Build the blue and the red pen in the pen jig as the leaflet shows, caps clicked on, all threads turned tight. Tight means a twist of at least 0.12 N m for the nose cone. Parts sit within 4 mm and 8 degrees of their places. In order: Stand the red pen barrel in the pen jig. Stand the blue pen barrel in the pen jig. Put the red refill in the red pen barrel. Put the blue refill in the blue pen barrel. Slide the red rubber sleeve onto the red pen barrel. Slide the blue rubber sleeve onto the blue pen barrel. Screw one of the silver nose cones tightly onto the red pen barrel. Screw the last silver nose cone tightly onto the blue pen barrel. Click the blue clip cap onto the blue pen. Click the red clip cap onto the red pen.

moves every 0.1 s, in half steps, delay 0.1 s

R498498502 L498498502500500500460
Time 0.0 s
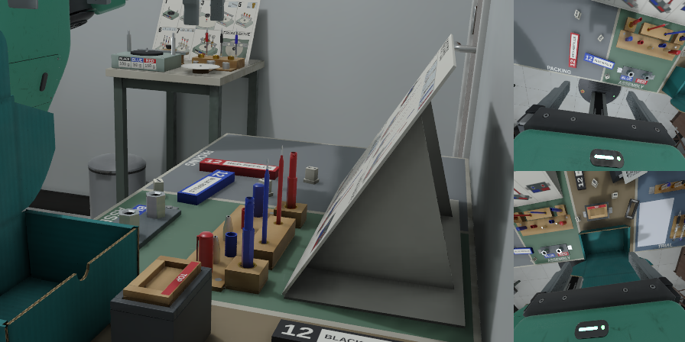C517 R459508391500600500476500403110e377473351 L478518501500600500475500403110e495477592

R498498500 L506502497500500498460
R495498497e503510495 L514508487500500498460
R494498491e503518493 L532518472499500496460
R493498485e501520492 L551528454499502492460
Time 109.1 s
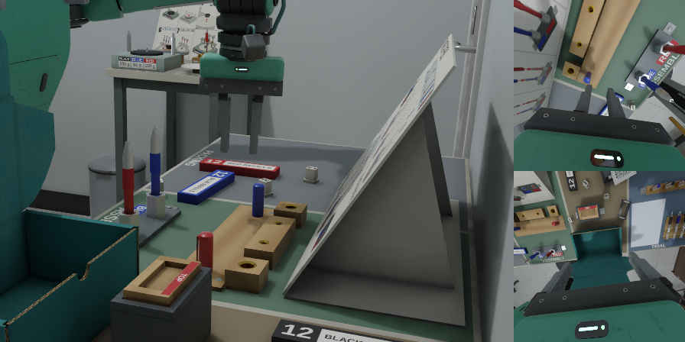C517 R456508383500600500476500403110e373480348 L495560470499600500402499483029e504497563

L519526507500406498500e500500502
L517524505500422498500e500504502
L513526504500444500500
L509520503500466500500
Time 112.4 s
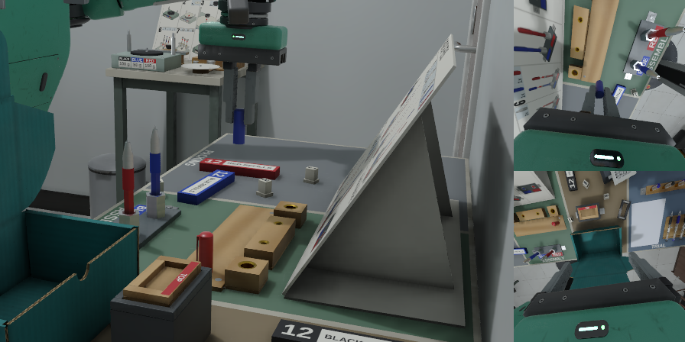C517 R456508383500600500476500403110e373480348 L492547469499600499410499544015e504493563

L467478498498610500500
L465480498500610500500
L465482498500610498500
L465484496498612500500e501508482
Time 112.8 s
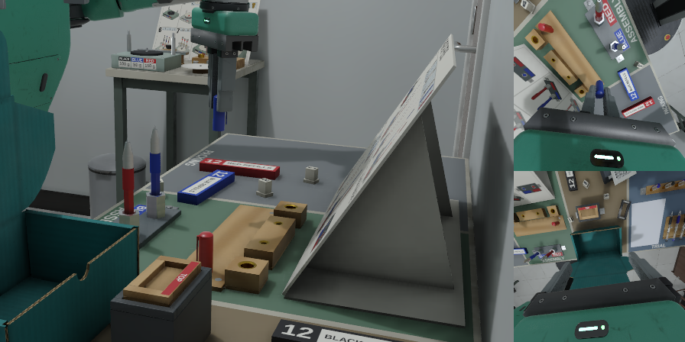C517 R456508383500600500476500403110e374480348 L485543469498600500471500596015e504495560

L463486497498612500500e501508482
L463488497500610500500e500508480
L463488497500610500500e500510478
L461490497500610500500e500512478
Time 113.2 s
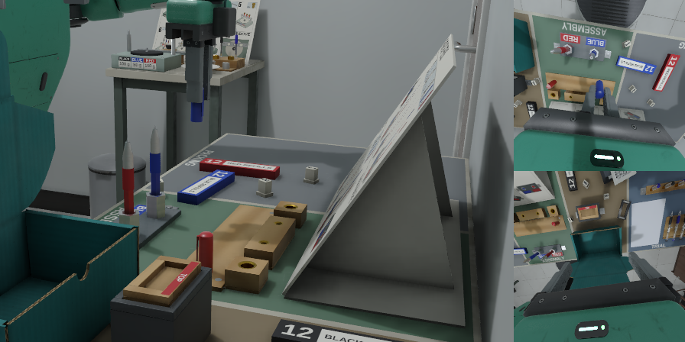C517 R456508383500600500476500403110e374480348 L477541467499600500551500586015e504497556

L461492497500608500500e500512478
L461496497498598500500
L461500497498582500500
L467504498500556500500
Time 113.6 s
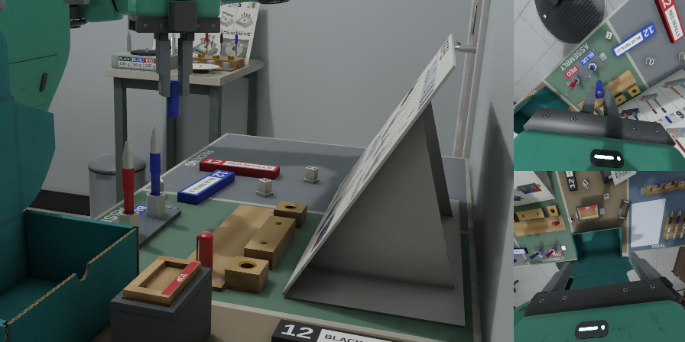C517 R456508383500600500476500403110e374480348 L469540466499600500596500528015e504500551

L473506499500534500500
L484504499500516500500
hold
hold
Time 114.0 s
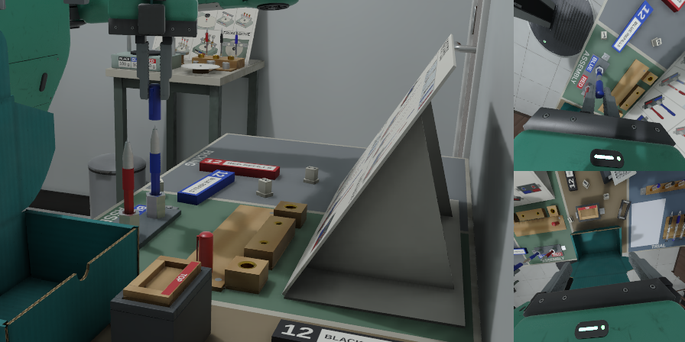C517 R456508383500600500476500403110e374480348 L464541466500600501600500505015e504501549

hold
L500518502
L500536502498500500500
L500542502
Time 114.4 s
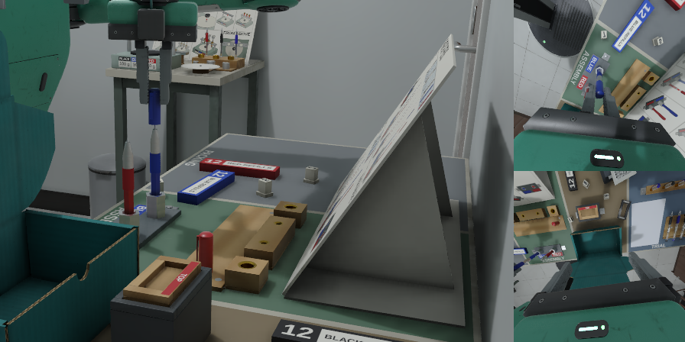C517 R456508383500600500476500403110e374480348 L465545465499600500600501505015e504503549

L500538502
L496532503
L496522503500500498500
L498518502
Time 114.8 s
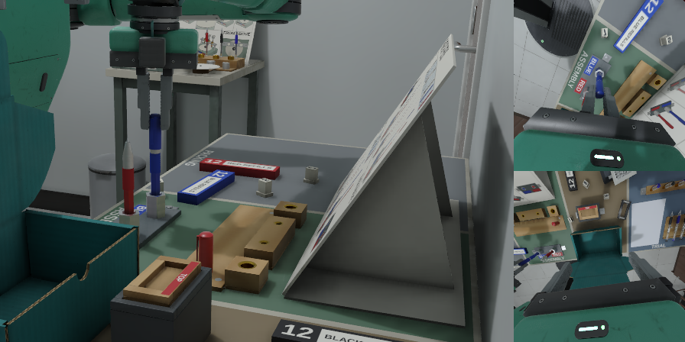C517 R456508383500600500476500403110e374480348 L465552465500600500600500505015e504508550

L498518502e500504500
L499524504
L501528504
L500532502
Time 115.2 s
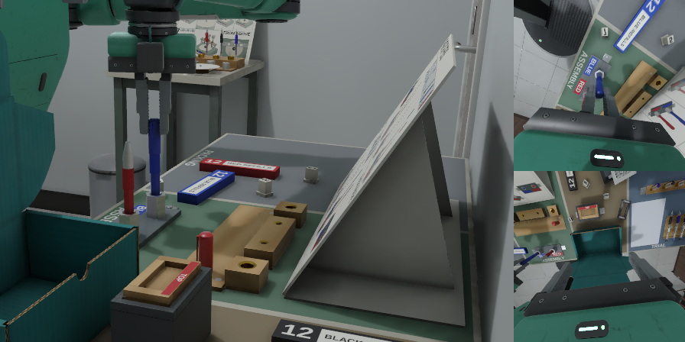C517 R456508383500600500476500403110e374480348 L464552465501600499600499505015e504507550

L500536502
hold
hold
hold
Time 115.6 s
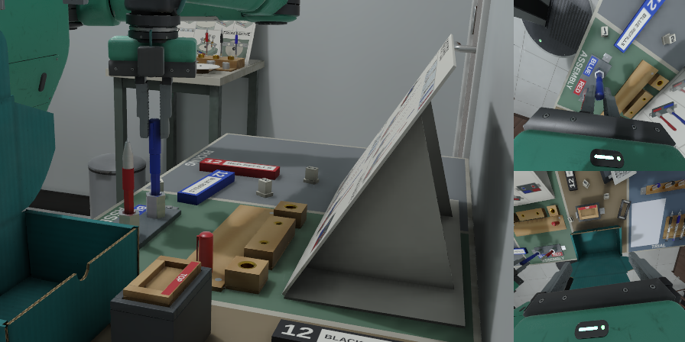C517 R456508383500600500476500403110e374480348 L465554465500600499600500505015e504508550

L499512504
L499496504
L499484504
L499472504
L499476504
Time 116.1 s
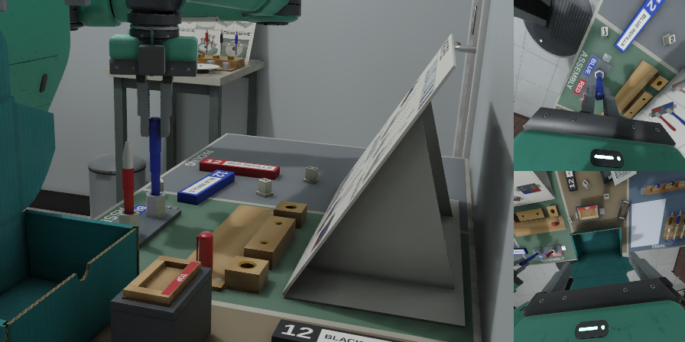C517 R456508382500600500476500403110e374480348 L465552465500600500600500505015e504507550

hold
hold
hold
L498508502
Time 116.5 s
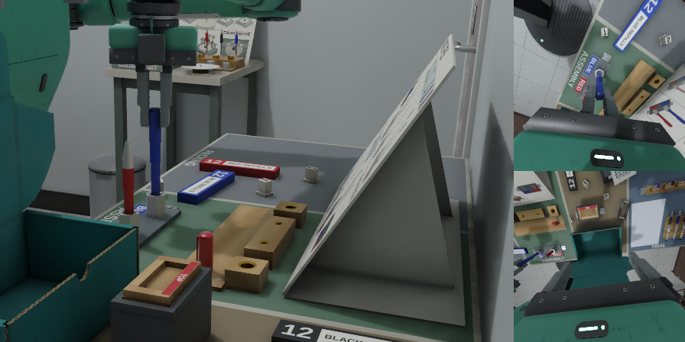C517 R456508383500600500476500403110e374480348 L465550465500600499600500505015e504506550

L499516504
L499518504
L499514504
L498508502
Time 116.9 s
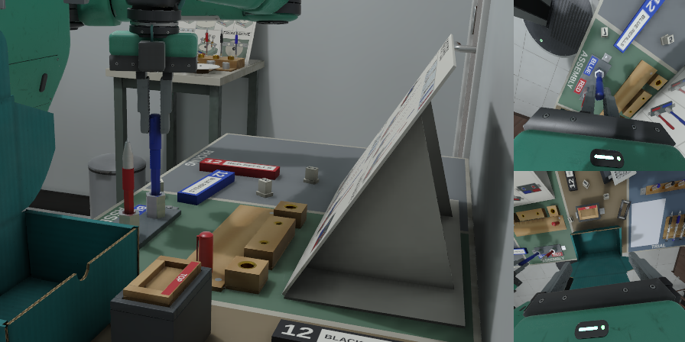C517 R456508383500600500476500403110e374480348 L465553465500600499600500505015e504508550

L498502502502500500517
hold
L498500502
hold
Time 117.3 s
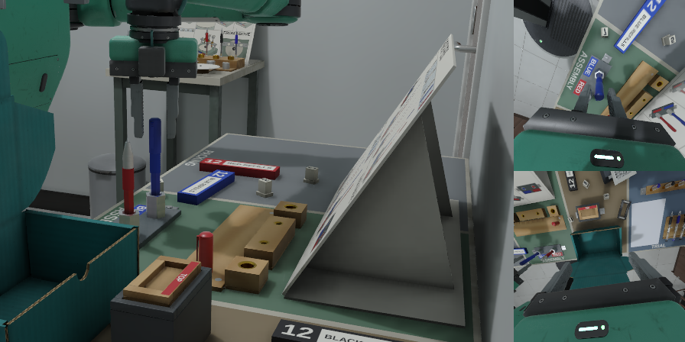C517 R456508383500600500476500403110e374480348 L465554465500600500600500505032e504508550

L498496502
L498484502
L500468502500500500497
L501460496500496500500
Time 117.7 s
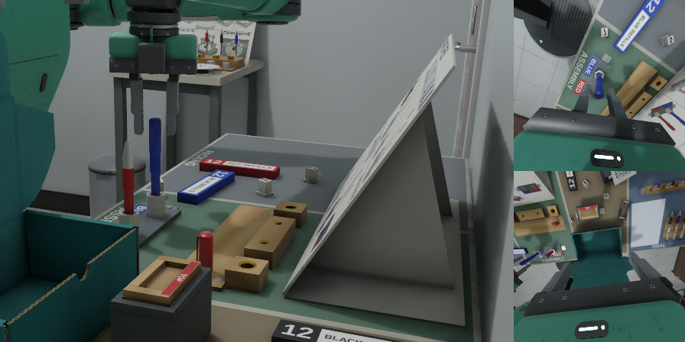C517 R456508383500600500476500403110e374480348 L465551465500600500600500505029e504506549

L506460487500488500500
L515474469500466500500
L522494453500442500500e491482463
L527506444500416500500
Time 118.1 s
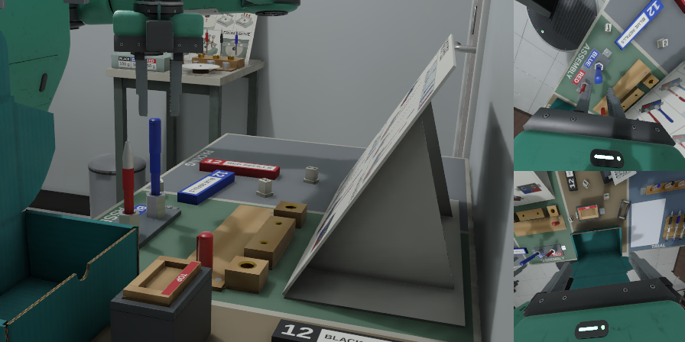C517 R456508383500600500476500403110e374480348 L468546459499600501596500529029e503502545

L527510444500400498500
L527516446500394498500
L527518446500392498500e488496457
L525522447498392498500e489500461
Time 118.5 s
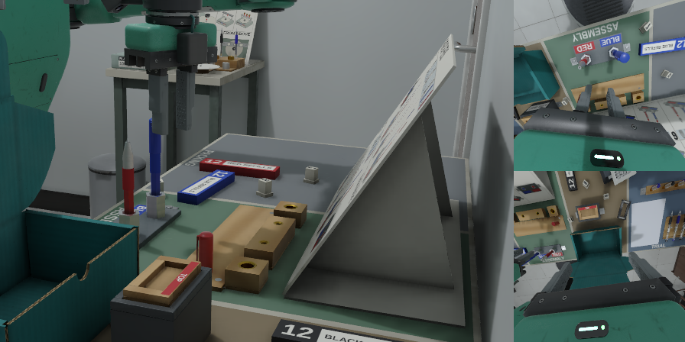C517 R456508383500600500476500403110e374480348 L474549446499600501548500588029e501501535

L525524449498394498500e486502458
L525528449500392500500
L524528451500392500500
L522532453500394498500
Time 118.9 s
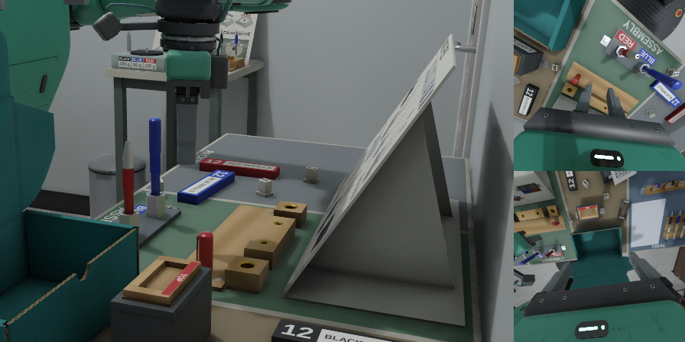C517 R456508383500600500476500403110e374480348 L479555434498600500471499596029e498503527

L520536456500392498500e485514460
L519540458498396498500e485516462
L518544462498404498500e483516464
L513542473500428498500
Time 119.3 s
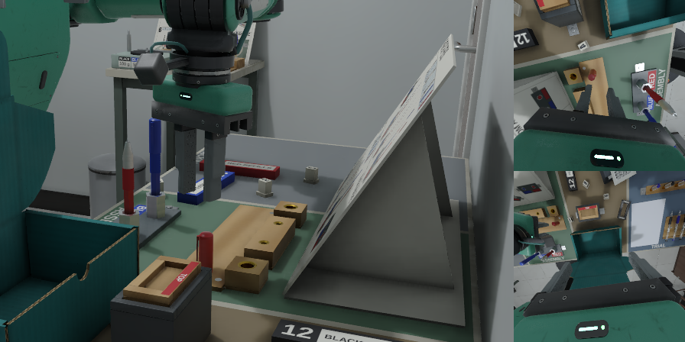C517 R456508383500600500476500403110e374480348 L484564425499600499413499548029e494506519

L509528484500454498500
L501514496498478500500
hold
hold
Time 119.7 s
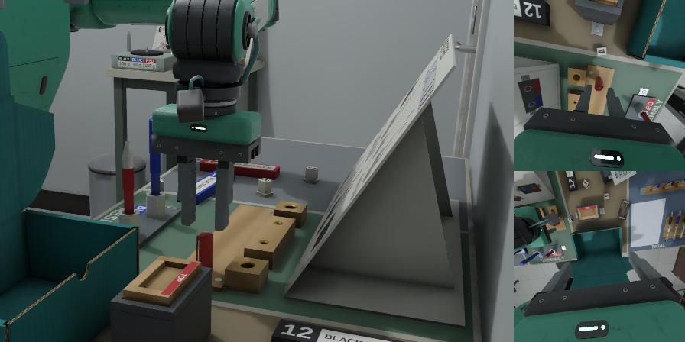C517 R456508383500600500476500403110e374480348 L485568422499600499404499529029e493508517

hold
L500516500
L502532500502500500500
L500534502
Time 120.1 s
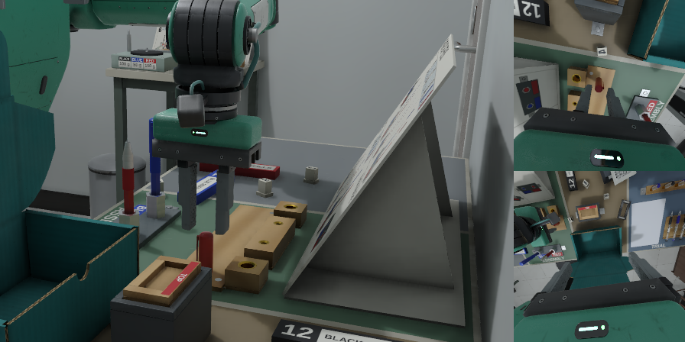C517 R456508383500600500476500403110e374480348 L485572422499600499404499529029e493511516

L498524502
L499512504
L498504502500500498471
hold
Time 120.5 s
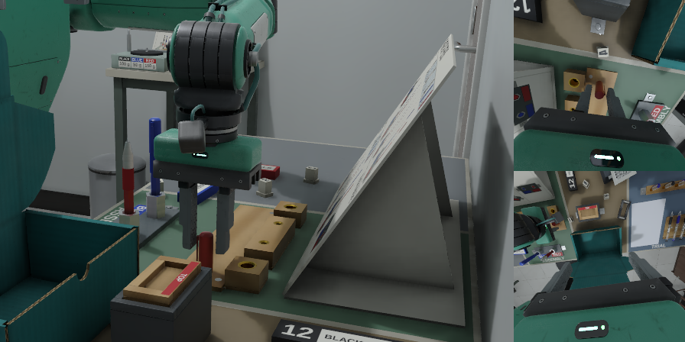C517 R456508383500600500476500403110e374480348 L486576422500600500404500529021e493513516

hold
hold
L498494502
L498482502
L498466502
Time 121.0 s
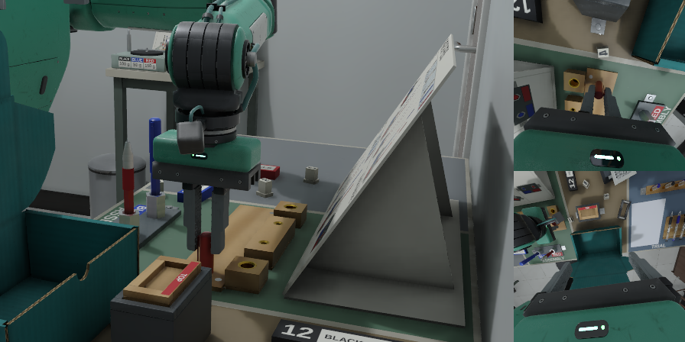C517 R456508383500600500476500403110e374480348 L485575422500600500404500529018e493512516

L501440504
L499416504500496500500e496452501
L486404513500476500500
L474404525500452500500
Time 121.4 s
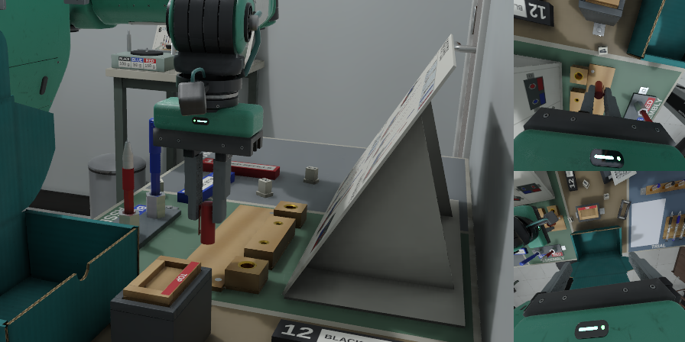C517 R456508383500600500476500403110e374481348 L485561423500600500403500526018e493503517

L458416540500428500500
L446430550500412500500e508450533
L435444558500406502500e506446535
L430456561500406502500
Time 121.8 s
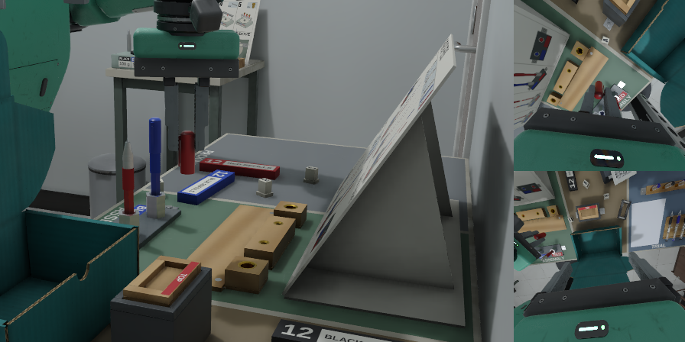C517 R456508383500600500476500403110e374480348 L476544431500600500405500470018e495491525

L428472562500404502500
L431484559500408502500
L448498548500422502500e501472526
L467506530500442500500
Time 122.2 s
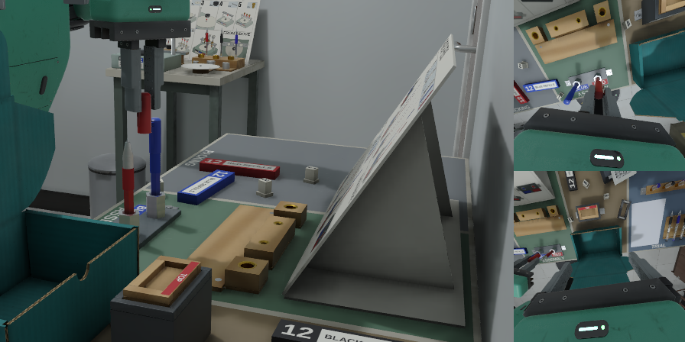C517 R456508383500600500476500403110e374480348 L461539444500600500445500417018e495483532

L484506515500468500500
hold
hold
hold
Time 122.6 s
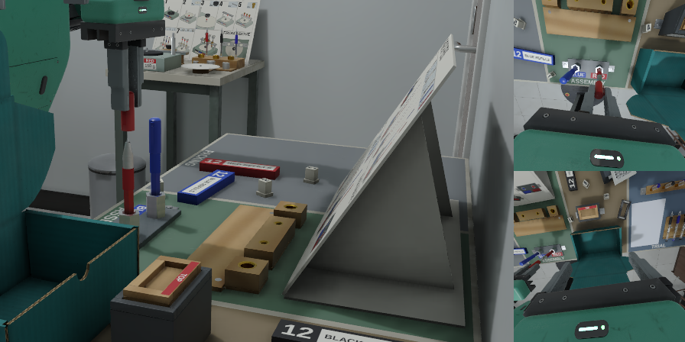C517 R456508383500600500476500403110e374480348 L459541447500600500463500407018e495482533

L498518500
L496536501
L496544501
L498542502
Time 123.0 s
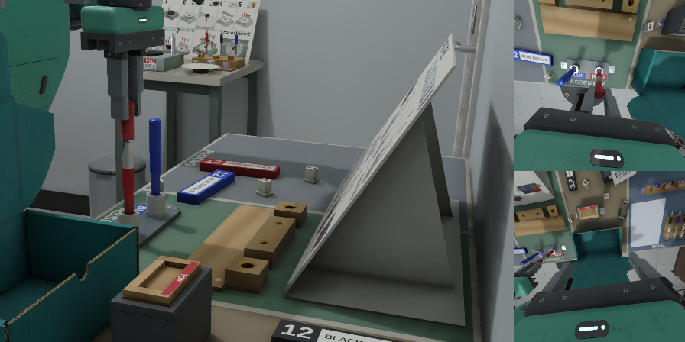C517 R456508383500600500476500403110e374480348 L459546446500600500463500407018e496485532

L498532502
L498522502
L498518502
L498518502
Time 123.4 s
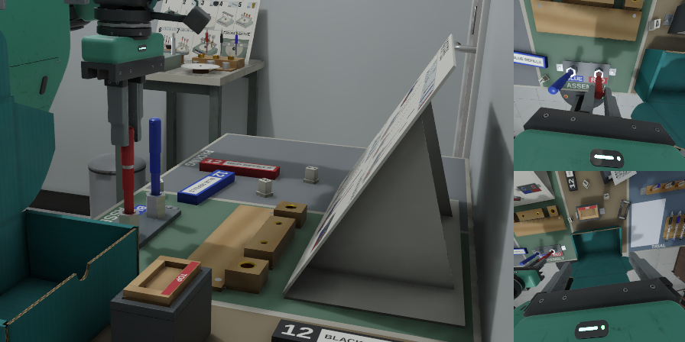C517 R456508383500600500476500403110e374480348 L459552446500600500463500407018e497488532

L498522502
L498528502500500502500
L498530502
L498534502e501512496
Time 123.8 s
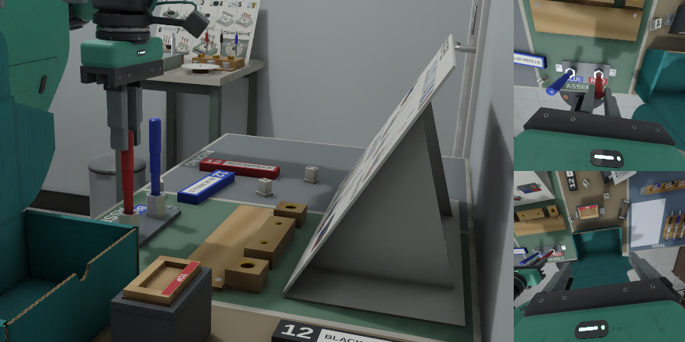C517 R456508383500600500476500403110e374480348 L458553446500600500463499407018e497489531

Le502512498
hold
hold
hold
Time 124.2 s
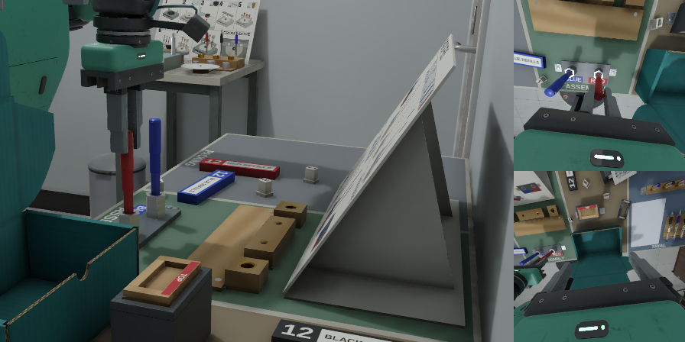C517 R456508383500600500476500403110e374481348 L458554446499600500463500407018e497489531

L499512504
L499496504
L498482502
L498472502
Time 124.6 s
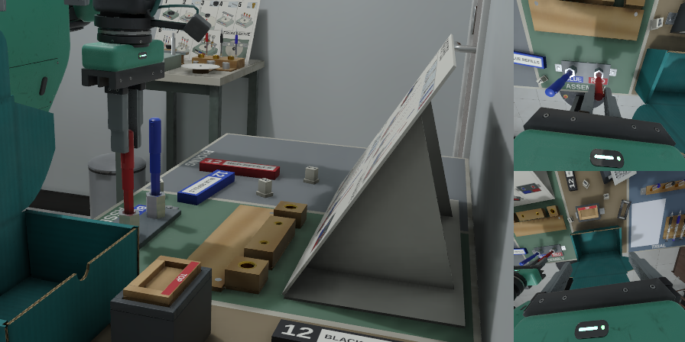C517 R456508382500600500476500403110e374481348 L459553446499600500463500407018e497488532

L499476504
hold
L498498502
hold
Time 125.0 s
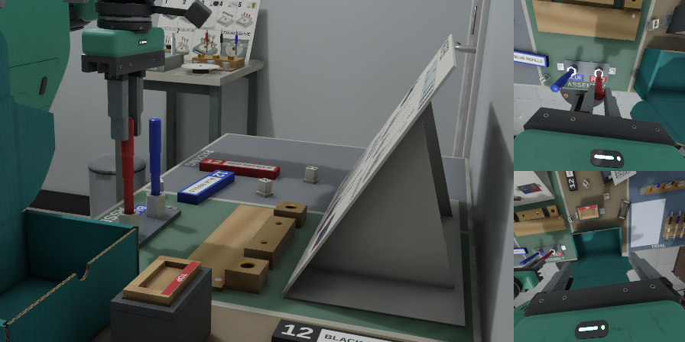C517 R456508383500600500476500403110e374481348 L458550446499600500463499407018e496487532

hold
hold
L498508502
L498516502
L498518502
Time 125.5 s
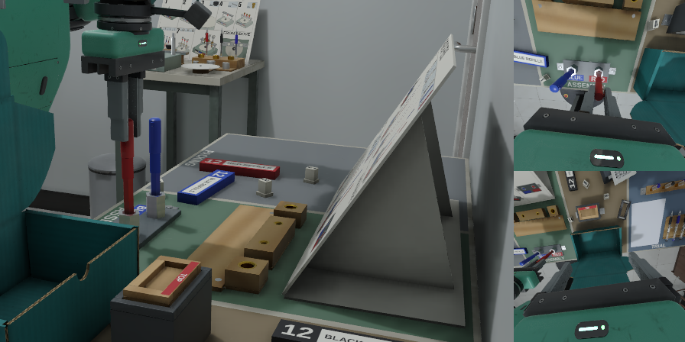C517 R456508383500600500476500403110e374481348 L458551446499600500463500407018e497488532

L498512502
L498506502
L498502502500500500514
hold
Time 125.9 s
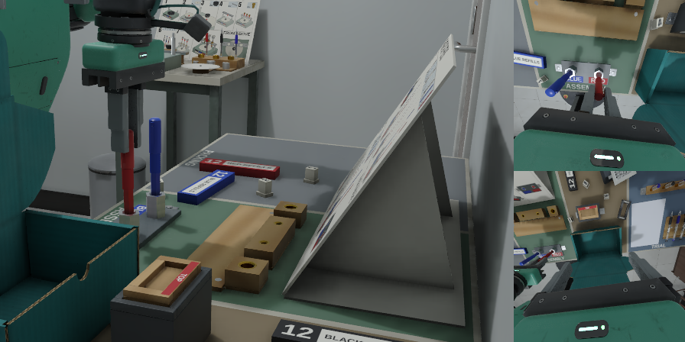C517 R456508383500600500476500403110e374481348 L458554446499600500463500407018e497489532

hold
hold
hold
hold
hold
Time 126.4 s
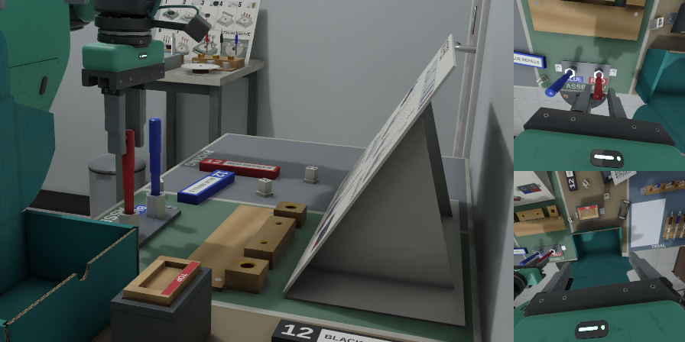C517 R456508383500600500476500403110e374481348 L459554446499600500463500407032e497489532

hold
L498496502498500500528
L498482502e500488500
L499462504
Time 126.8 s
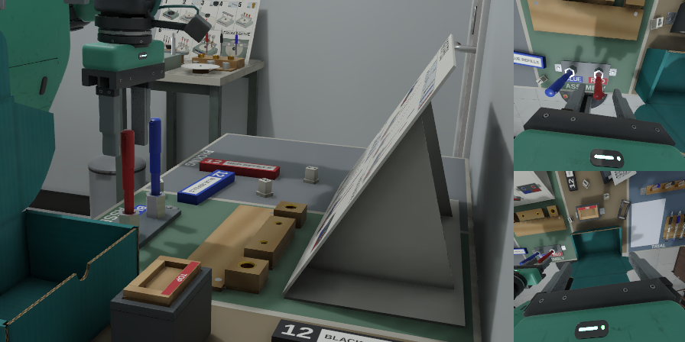C517 R456508383500600500476500403110e374480348 L458552446499600500463499407060e497488532

L498432502
L496408503
L491394506
L485398507e480446504
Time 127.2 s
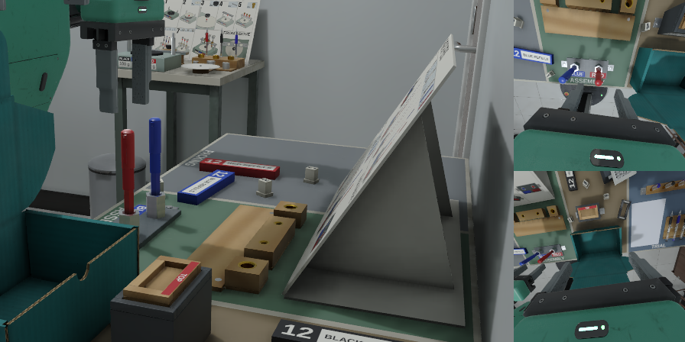C517 R456508383500600500476500403110e374480348 L458535447499600499463499407060e495479534

L485424507e484458501
L485452507
L491478504
hold
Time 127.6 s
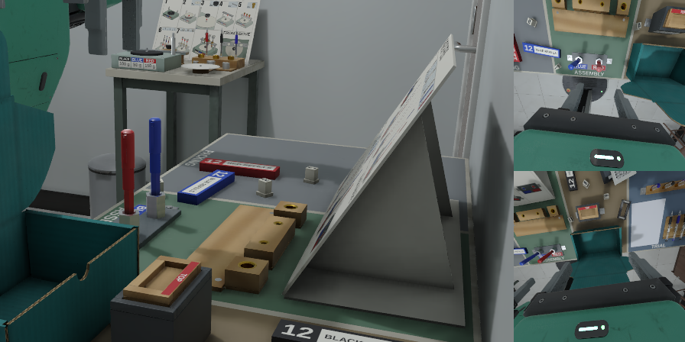C517 R456508383500600500476500403110e374480348 L455523447499600499462499407060e493473534

hold
L499498504500500498500
hold
hold
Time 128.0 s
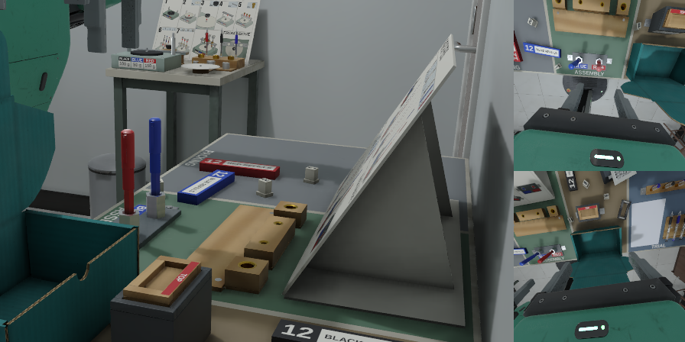C517 R456508383500600500476500403110e374480348 L455523448500600499462499407060e492472534

hold
hold
hold
hold
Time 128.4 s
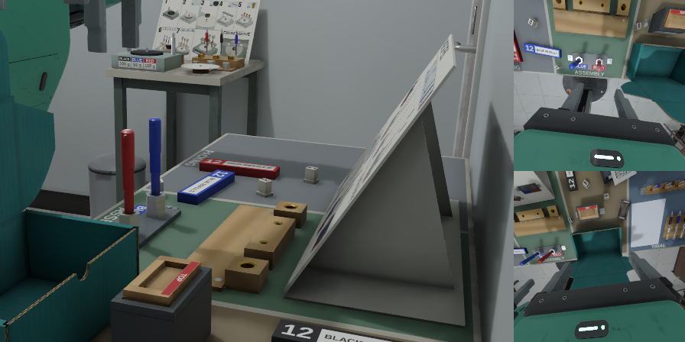C517 R456508383500600500476500403110e374480348 L455523448500600499463499407060e492472534

hold
hold
hold
hold
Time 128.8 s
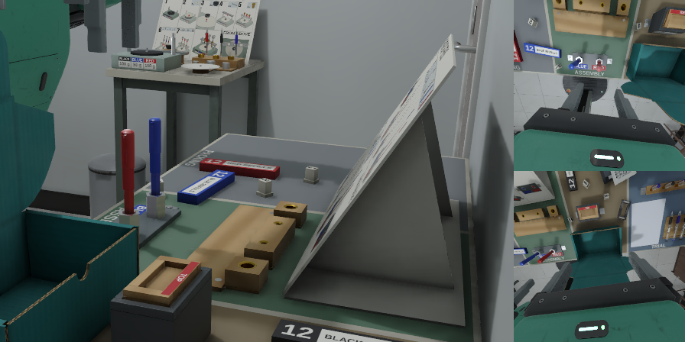C517 R456508383500600500476500403110e374480348 L455523448500600499463499407060e492472534

done
